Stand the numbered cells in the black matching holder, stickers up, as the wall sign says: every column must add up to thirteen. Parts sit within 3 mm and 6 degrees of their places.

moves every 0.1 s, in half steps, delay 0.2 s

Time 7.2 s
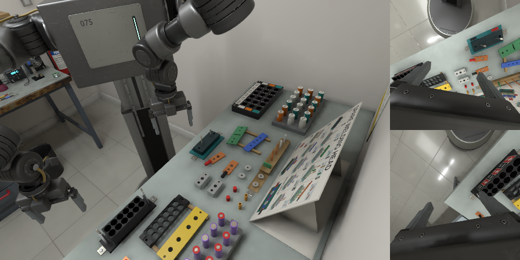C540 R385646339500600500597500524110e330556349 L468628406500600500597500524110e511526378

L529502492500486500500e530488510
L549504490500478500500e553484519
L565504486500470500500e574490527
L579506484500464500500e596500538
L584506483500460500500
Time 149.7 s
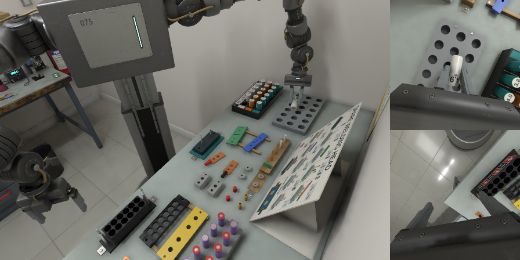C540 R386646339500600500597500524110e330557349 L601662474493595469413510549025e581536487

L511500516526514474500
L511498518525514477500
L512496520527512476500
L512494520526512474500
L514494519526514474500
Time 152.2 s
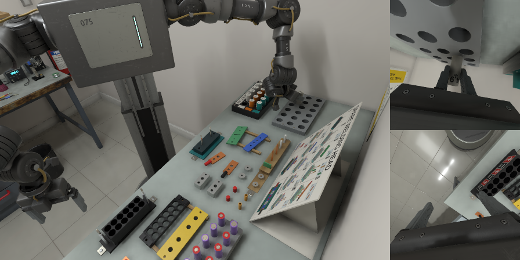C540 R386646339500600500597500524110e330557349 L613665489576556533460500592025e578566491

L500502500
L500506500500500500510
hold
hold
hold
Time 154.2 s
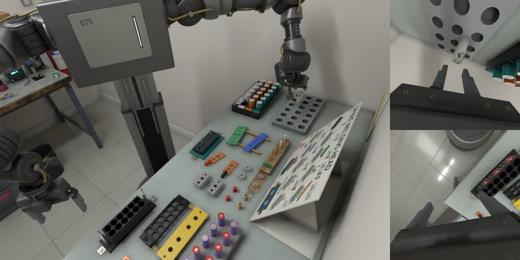C540 R385646339500600500597500524110e330557349 L612652490556568547423521561035e582551487

L501498502480468503500
L499498502480466502500
L499496502480466502500
L500496500480468502500
L500496500480468502500
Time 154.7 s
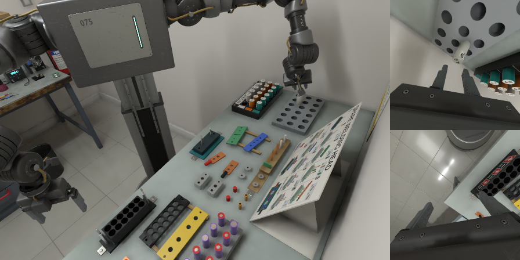C540 R385646339500600500597500524110e330557349 L611651491541578548409528531035e582543485

L500496500480466502500
L500496500480466503500
L500496500480468503500
L500496500482468501500
L502496499482468501500
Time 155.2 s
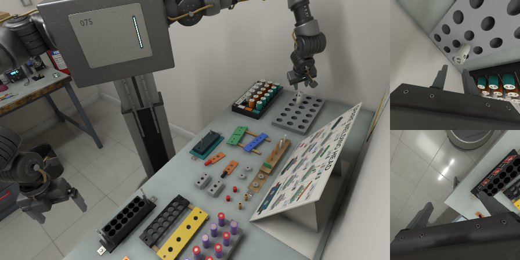C540 R386646339500600500597500524110e330557349 L612651491526586543404529499035e582535484

L500496500480468502500
L500496500480466502500
L500496500480466502500
L500496500480468502500
L501496498480468502500
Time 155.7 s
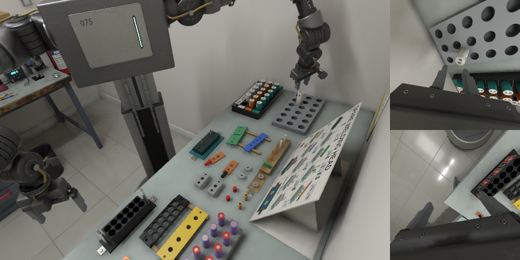C540 R385646339500600500597500524110e330557349 L612650490514593534410526466035e581529485

L501496498480468502500
L499498496482468501500
L499496496482466501500
L499498496480466503500
L501498498480468503500
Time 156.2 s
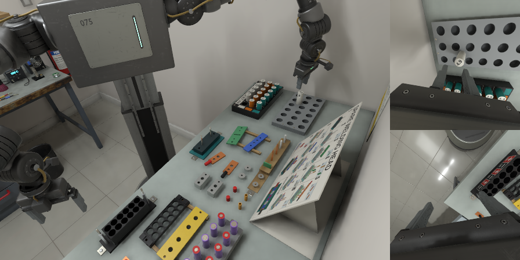C540 R386646339500600500597500524110e330557349 L612649490505598520424517438035e580525487

L499500496480468502500
L501498496482468501500
L499498496484474500500
L499498498488480501500
L499500498492486500500
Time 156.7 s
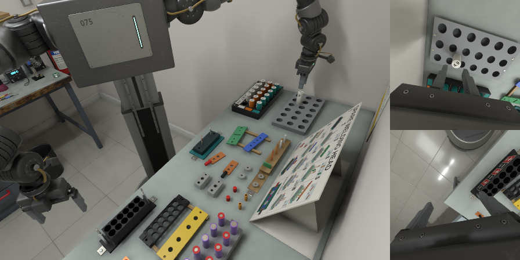C540 R386646339500600500597500524110e330557349 L612649489500600504444504418035e579524491

L501500498494492500500
L500500500
hold
hold
L498520501500502500503
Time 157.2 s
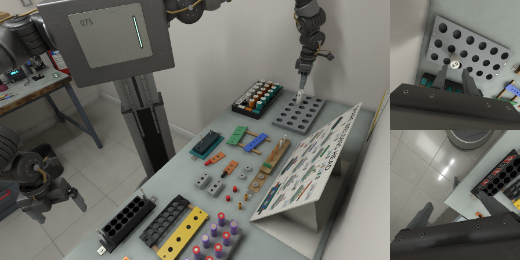C540 R386646339500600500597500524110e330557349 L612649488500600499449499414035e578524492

L498542501500504500500
L498558501500506500500
L502558499502506499500
L500546500
L498530501500504500500
L500512500
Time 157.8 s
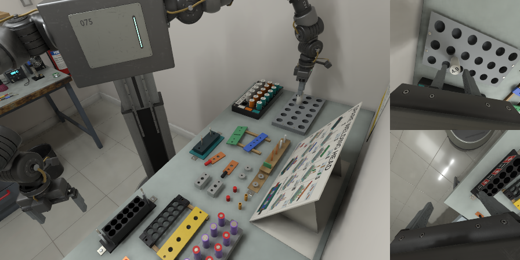C540 R386646339500600500597500524110e330557349 L612660488500600500446500416038e580535491

hold
hold
hold
L500500500500500500462
hold
hold
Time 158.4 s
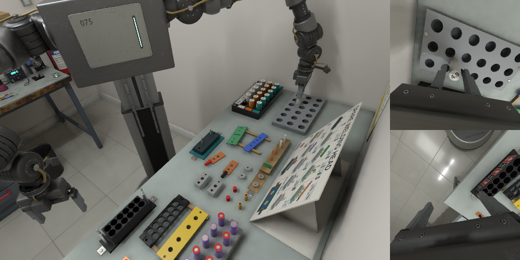C540 R386646339500600500597500524110e330557349 L612663488500600500445500417038e581537491

hold
hold
hold
L500488500
L500468500
L496440501
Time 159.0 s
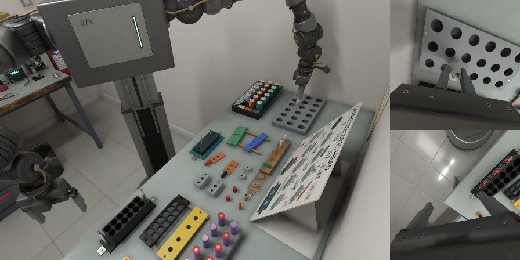C540 R386646339500600500597500524110e330557349 L612662489500600500445500417025e581536491

L490414501500502500500
L471412502500510500500
L441428506500524500500
L418456510500534500500
L408480511501536502500
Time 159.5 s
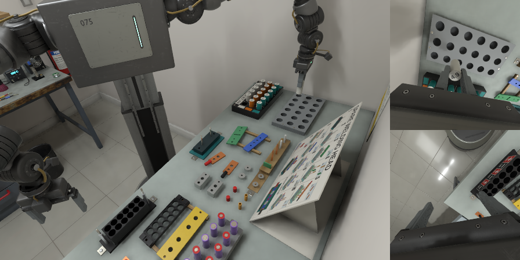C540 R385646339500600500597500524110e330557349 L606644489501600500439500421025e577517492

L403494510499538502500
L406498512500538500500
L405500510500538500500e493488506
L407500509501538502500
L403500510499538502500
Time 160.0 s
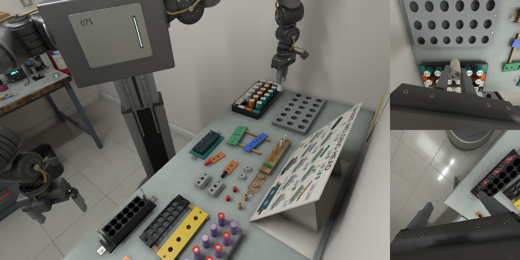C540 R386646339500600500597500524110e330557349 L582642491501600500416501446025e574509492

L404500512500538500500
L404500512500538500500
L406500512501538502500
L411514510499536502500
L419534508498532501500
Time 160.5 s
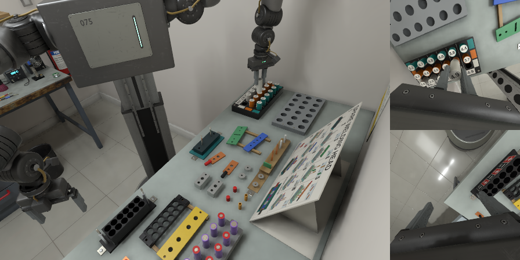C540 R386646339500600500597500524110e330557349 L558642494500600500403500477025e574511493

L441554506500522500500
L469564502
L494558502500504500500
L500542500
L500524500500500500500
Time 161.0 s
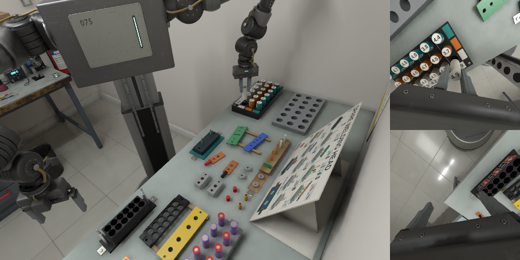C540 R386646339500600500597500524110e330557349 L546654495500600500400500493025e579529495

hold
L500500500
hold
hold
L500510500
L499520498
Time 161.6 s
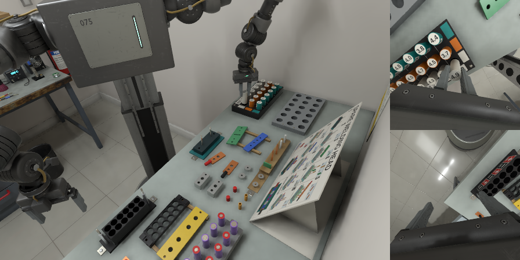C540 R386646339500600500597500524110e330557349 L546657495500600500400500493025e579533495

L499532498
L500538500
L500536500
L500526500
L500514500
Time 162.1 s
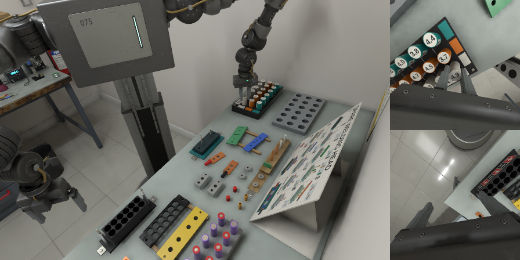C540 R386646339500600500597500524110e330557349 L546665494500600499400500493025e580541494

hold
hold
hold
L500500500500500500513
hold
hold
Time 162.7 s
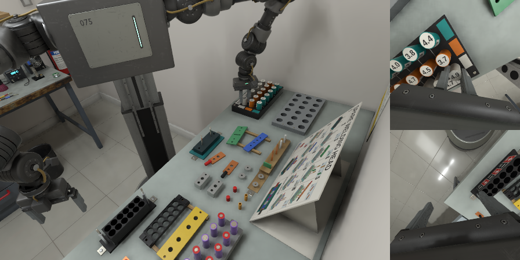C540 R385646339500600500597500524110e330557349 L546667494500600500400500493025e580543494

hold
L498496501
L500472500
L502444501
L512416507500496500500
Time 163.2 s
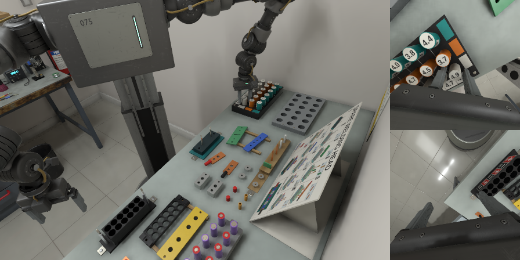C540 R386646339500600500597500524110e330557349 L546666494500600500400500493038e580541494

L525404514500492500540
L549414528500482500540e472382510
L573434538500474500540e471402506
L583452545500472500540
L583462543500474500540
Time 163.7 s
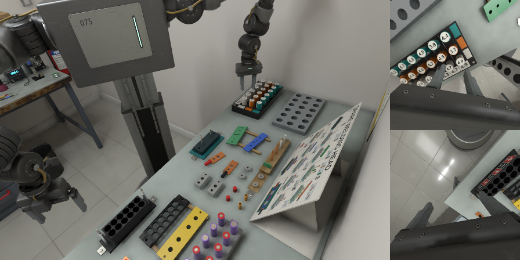C540 R385646339500600500597500524110e330557349 L553646498500600500401500484058e575515496

L573468538500476500531
L561472533500478500500
L547478526500484500500
L539482520500488500500
L527490513500490500500
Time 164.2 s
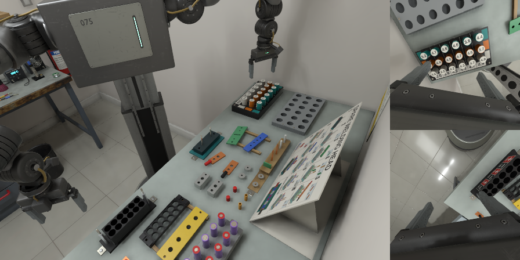C540 R386646339500600500597500524110e330557349 L571637509500600500407500463110e571505495

L517494510
hold
L502498501
hold
hold
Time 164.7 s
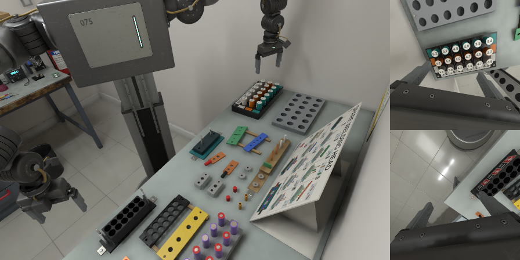C540 R386646339500600500597500524110e330557349 L576635511500600500409500458110e571504495

hold
hold
hold
hold
hold
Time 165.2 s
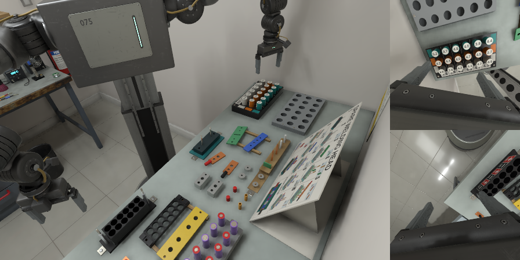C540 R386646339500600500597500524110e330557349 L576635511500600500409500459110e571504495

hold
hold
hold
hold
hold
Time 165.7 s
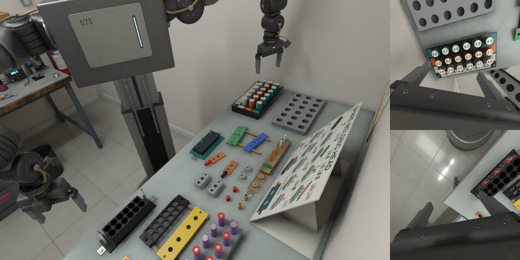C540 R386646339500600500597500524110e330557349 L576635511500600500409500459110e571504495

done
